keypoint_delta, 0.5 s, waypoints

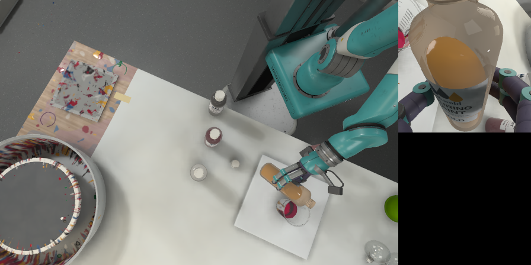R 237 602 -43, -60 58 -55, -75 -65 13, 40, tips 0 -29 122, 10 23 123, -10 26 123. Camera 1611, 1 99 16, 100 -1 0

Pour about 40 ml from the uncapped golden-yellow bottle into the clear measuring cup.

R507507475465503543498511518t500512498i500491498m500489498
